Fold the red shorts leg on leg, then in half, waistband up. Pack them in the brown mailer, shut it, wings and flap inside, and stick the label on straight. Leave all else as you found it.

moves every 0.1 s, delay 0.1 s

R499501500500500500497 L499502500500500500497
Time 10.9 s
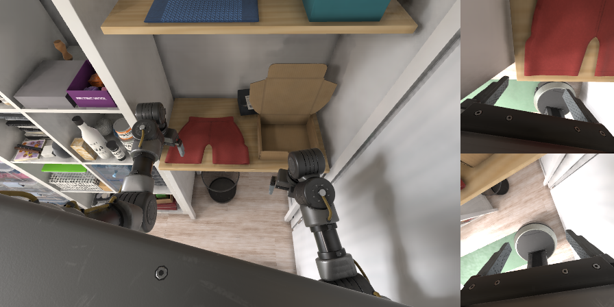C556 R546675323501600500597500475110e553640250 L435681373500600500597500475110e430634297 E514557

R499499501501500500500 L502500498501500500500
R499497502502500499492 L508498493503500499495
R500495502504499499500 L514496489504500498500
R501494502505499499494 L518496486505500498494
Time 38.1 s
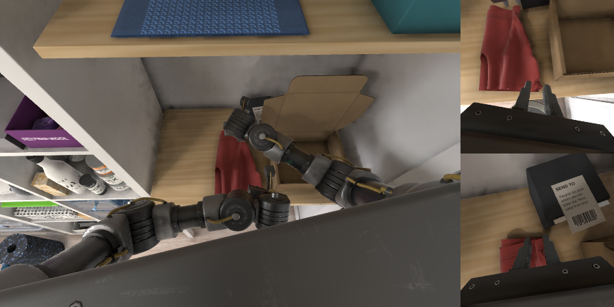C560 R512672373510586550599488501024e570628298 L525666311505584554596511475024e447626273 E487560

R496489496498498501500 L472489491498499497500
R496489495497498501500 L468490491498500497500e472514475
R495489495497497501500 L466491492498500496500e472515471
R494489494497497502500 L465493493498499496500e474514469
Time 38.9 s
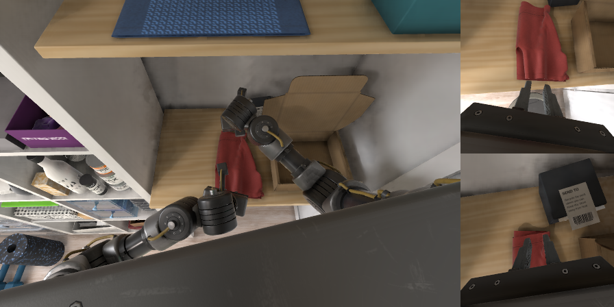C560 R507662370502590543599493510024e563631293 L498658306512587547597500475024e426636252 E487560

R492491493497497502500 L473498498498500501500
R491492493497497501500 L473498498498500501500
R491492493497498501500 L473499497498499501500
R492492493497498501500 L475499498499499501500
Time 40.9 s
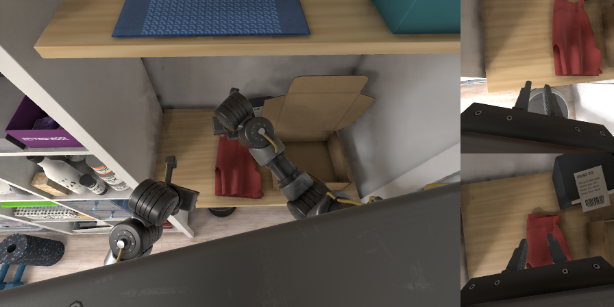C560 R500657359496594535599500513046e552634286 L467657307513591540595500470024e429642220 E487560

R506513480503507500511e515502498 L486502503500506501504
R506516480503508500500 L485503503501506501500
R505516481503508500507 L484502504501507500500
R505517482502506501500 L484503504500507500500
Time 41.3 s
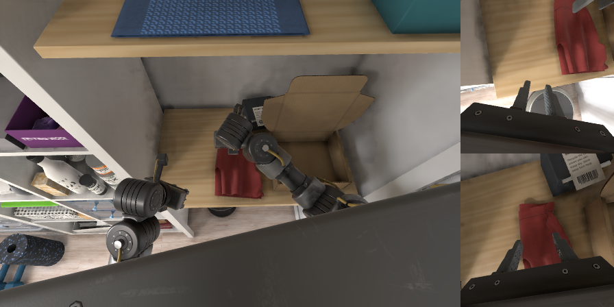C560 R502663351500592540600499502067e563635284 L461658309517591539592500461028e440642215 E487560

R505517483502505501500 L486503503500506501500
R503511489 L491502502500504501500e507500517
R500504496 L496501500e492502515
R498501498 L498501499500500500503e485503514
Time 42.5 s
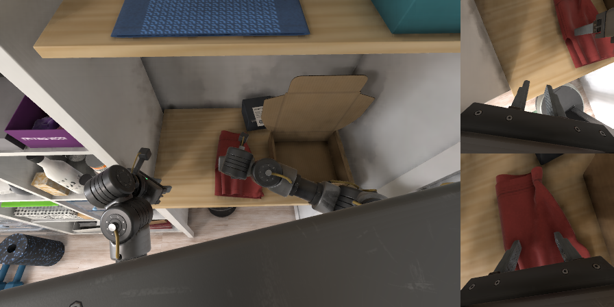C560 R505679339502591542600500496068e577634284 L448659313524591535583500444031e453640222 E487560

R500500498
hold
hold
R499501499
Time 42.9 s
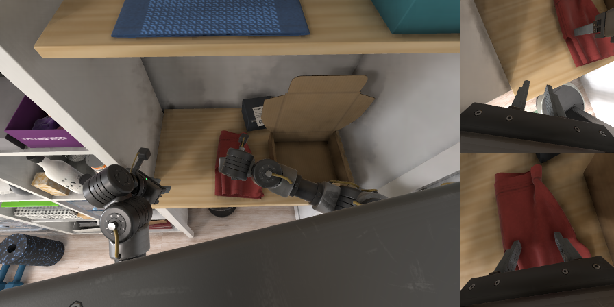C560 R505679339501591542600500496068e577634284 L448659313524591535583500444031e451640223 E487560

R499502499
R499502499
R500502499
R500502499
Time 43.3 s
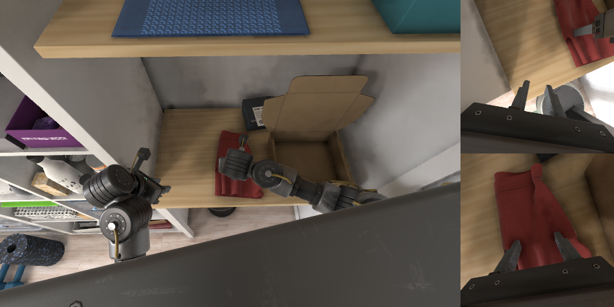C560 R505680339501591541600500496068e577634284 L448659313524591535583500444031e451640223 E487560

R500502499
R499502499
R499503499
hold
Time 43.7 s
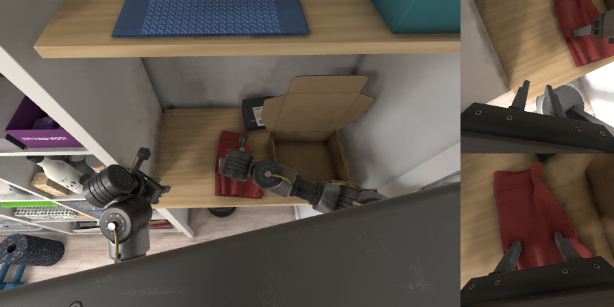C560 R505680339501591541600500496068e577634284 L448659313524591535583500444031e451640223 E487560

R500502499
R500502498
R500502498
R498502498
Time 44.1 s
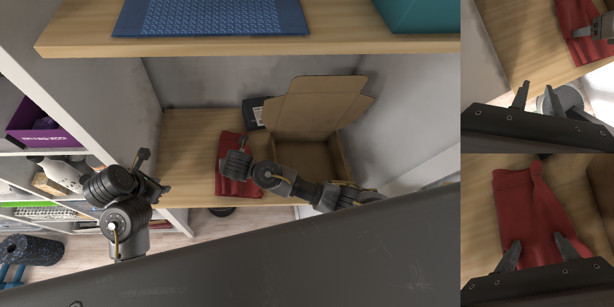C560 R505681339501591542600500496068e577634285 L448659313524591535583500444031e451640223 E487560

R496502497
R494502495500499500500
R493502494
R493502494500499500500
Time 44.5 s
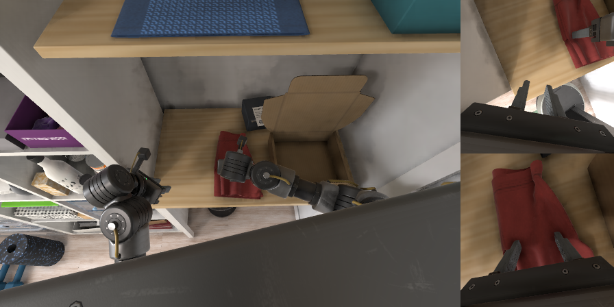C560 R504681338501591542600500497068e577634285 L448659313524591535583500444031e451640223 E487560

R493501494
R493502494500499500500
R493502494
R494501495500499500500
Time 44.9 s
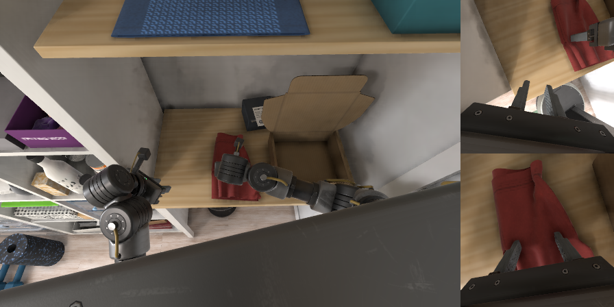C560 R501681336501591542600500498068e575633286 L448659313524591535583500444031e451640223 E487560

hold
R498502498
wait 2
R497502497
R494502495
R492501494500499500500
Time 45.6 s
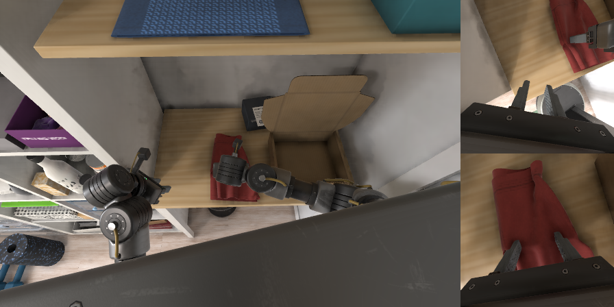C560 R501681336501591542600500499068e575633286 L448659313524591535583500444031e451640223 E487560

R491502494
R490502493500499500500
R490501492500498500500
R490502492
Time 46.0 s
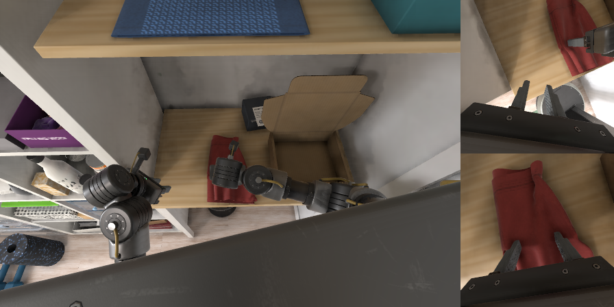C560 R497681334500591542600500500068e573633287 L448659313524591535583500444031e451640223 E487560

R489502491500499500500
R488502491500499500500
R488502491500498500500
R488502492
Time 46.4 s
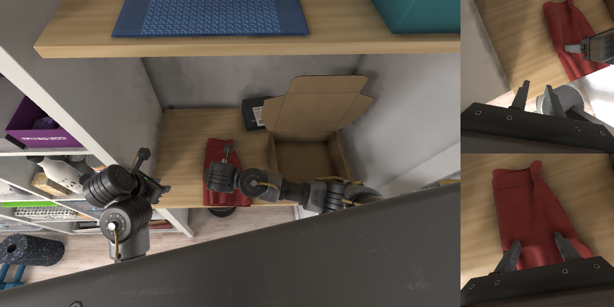C560 R493681331500591542600500501068e570633288 L448659313524591535583500444031e451640223 E487560

R489502492500499500500
R490502492499499500500
R490502492499498500500
R491502493
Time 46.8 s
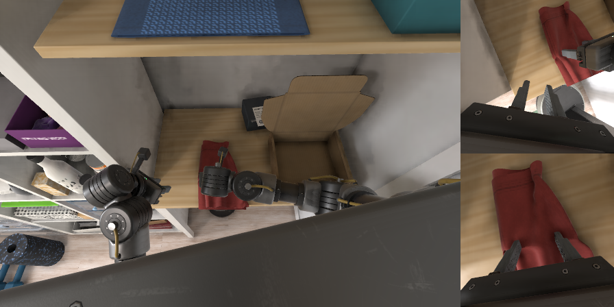C560 R489681328499591542600500503068e567633289 L448659313524591535583500444031e451640223 E487560

R493501494
hold
R498502497
hold
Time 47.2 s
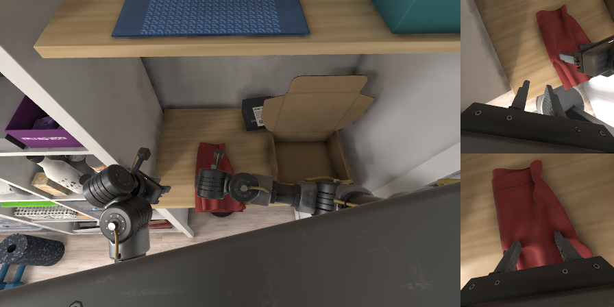C560 R487681326498591541600500504068e565633289 L448659313524591535583500444031e451640223 E487560

hold
R499493499
R499484500
R498480501
R499481502501499500500
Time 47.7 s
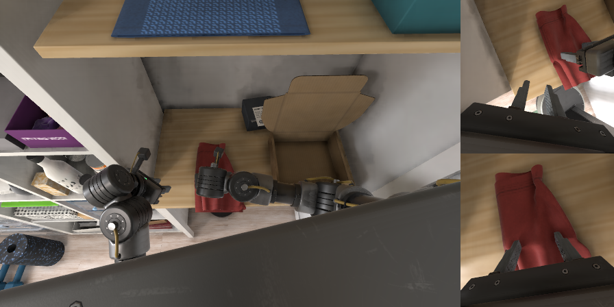C560 R487678326498591541600500505068e565633288 L448659313524591535583500444031e451640223 E487560

R499485504501494500500
R499490507501490500496
R499492509502487501500
R500492511502486501493
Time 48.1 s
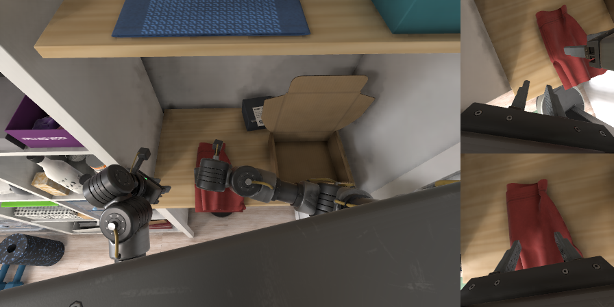C560 R487671329495591541599500513068e565634287 L448659313524591535583500444031e451640223 E487560

R499493514502486500500
R498493516502485500500
R498494517502484501500
R499496516502484501495
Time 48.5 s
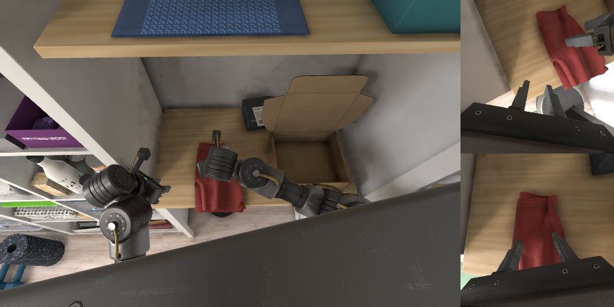C560 R486668335485590541594500534061e565636282 L448659313524591535583500444031e451640223 E487560

R499497515502484501500
R499498515502483500500
R499500513503483499500
R499501511503483499497
